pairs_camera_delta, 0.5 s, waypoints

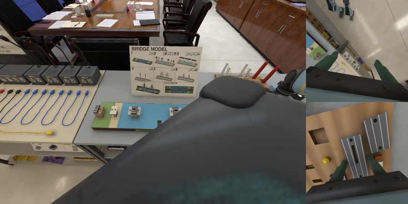R 665 23 703, 0 63 78, -4 78 -62, 65. L -420 156 145, 0 63 78, -79 48 -39, 110. Base. Head -38 51. Camera 1392, 0 -63 -78

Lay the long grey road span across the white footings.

R: position x=+0 y=+0 z=+0 rotation rx=-0.4 ry=-0.1 rz=-0.5 grip=-25 | base forward=+0 left=-1 turn_left=+0.0
